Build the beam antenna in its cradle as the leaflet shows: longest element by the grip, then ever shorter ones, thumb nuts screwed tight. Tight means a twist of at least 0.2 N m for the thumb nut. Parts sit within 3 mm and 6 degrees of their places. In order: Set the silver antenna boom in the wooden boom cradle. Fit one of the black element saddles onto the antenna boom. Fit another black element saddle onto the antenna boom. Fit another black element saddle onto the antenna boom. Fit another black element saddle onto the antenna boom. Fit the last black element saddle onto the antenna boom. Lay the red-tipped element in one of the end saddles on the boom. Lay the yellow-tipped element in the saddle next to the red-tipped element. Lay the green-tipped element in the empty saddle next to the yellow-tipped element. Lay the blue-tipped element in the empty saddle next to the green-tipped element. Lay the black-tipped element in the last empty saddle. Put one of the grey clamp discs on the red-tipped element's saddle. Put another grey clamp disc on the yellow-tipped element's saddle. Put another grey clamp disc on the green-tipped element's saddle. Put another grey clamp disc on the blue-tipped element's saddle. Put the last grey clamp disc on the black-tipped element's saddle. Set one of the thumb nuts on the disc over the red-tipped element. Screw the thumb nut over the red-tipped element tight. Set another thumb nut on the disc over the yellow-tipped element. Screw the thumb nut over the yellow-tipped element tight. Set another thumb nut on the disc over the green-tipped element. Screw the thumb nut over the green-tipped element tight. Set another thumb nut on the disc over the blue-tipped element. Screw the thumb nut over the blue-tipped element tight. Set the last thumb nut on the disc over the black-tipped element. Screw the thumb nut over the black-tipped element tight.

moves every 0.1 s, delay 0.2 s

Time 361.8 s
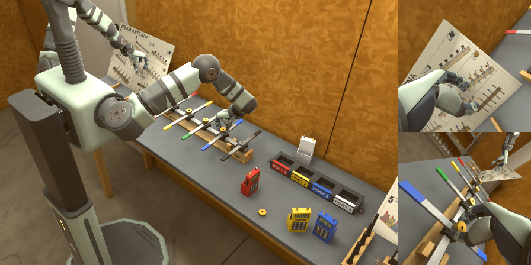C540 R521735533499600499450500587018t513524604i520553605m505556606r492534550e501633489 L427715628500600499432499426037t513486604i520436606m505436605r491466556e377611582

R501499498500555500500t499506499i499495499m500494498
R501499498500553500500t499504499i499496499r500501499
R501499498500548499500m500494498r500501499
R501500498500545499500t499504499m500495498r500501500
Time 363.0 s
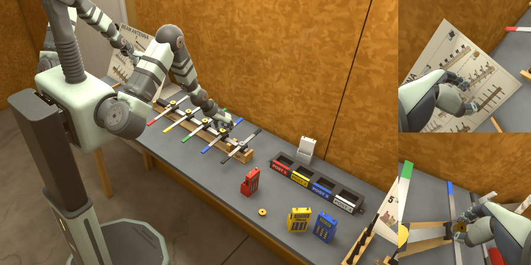C540 R521735532500600500598500481020t513522605i521553605m506555605r492535550e473626516 L427715628500600499432499426037t513486604i520436606m505436605r491466556e377611582

R498500498500556501500t500508498i499497499
R497500498499556501500m500494498r500500498
R497500499499555501500t500508498i499496499m500493498
R497500499500555501500t500509498i499495499r500501499
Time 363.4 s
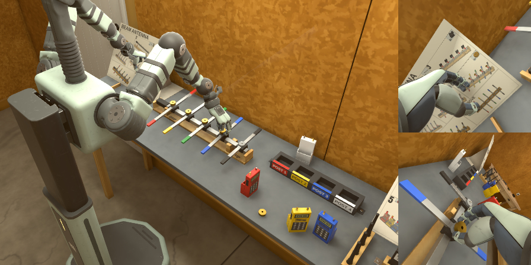C540 R521735531501600500540500408019t513523604i520553605m505556606r492535549e477637520 L427715628500600500432499426037t513486604i520436606m505436605r491466556e377611582

R497500499500548501500t500505499i499497499m500495498
R498500499500529501500t500501500i500499500m500499500r500500501
R498500499500513500500t500499500i500501500m500501500
R497500499500504500500i500501500m500501500
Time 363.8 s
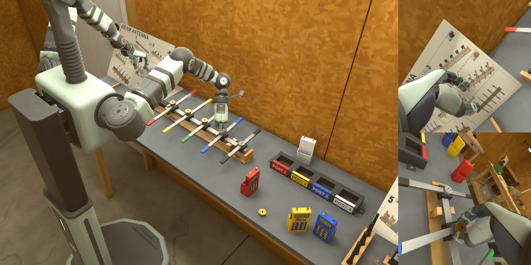C540 R521735532500600499477499403019t513522604i520553605m505555606r492536548e483650521 L427715628500600500432499426037t513486604i520436606m505436605r491466556e377611582

Rt499500500i500502500m500502500
R499499498t499500500
Rt500497500i500504500m500505500
Rt500493499i499509499m500507499r500499503
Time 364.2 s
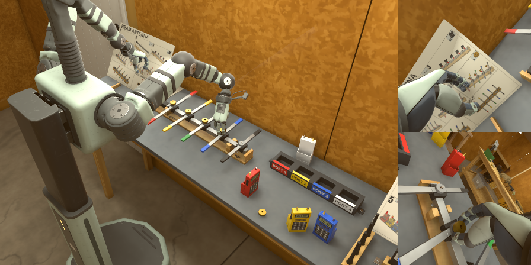C540 R521735532500600499470499405024t513520605i521556606m505557606r492536549e483651521 L427715628500600500432499426037t513486604i520436606m505436605r491466556e377611582

Rt500493500i499507500r500499504
R501499498t500497500m500503500r500499505
Rr500499504
hold
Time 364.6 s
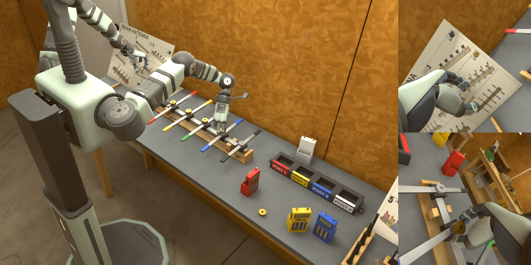C540 R521735532500600499471499404038t513514604i520564605m505564605r492534552e483651521 L427715628500600500432499426037t513486604i520436606m505436605r491466556e377611582

Rt500501500
Rr500500501
R499500498500499500500
R499500497501481500500
R499500498501458500500
